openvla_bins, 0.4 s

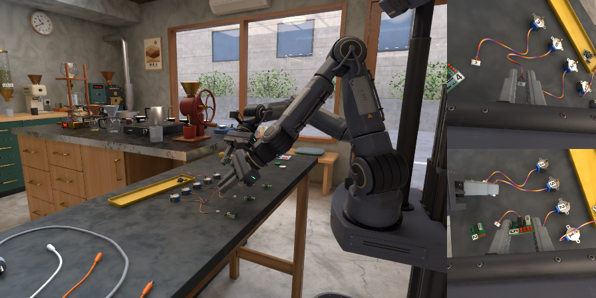R 17 46 969, -46 81 -37, -75 -13 64, 31. L -3 117 859, -71 64 28, -20 -57 80, 14. Camera 349, 0 -98 -21

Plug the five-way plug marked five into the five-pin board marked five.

132 133 101 107 174 106 49 120 121 126 158 168 151 19
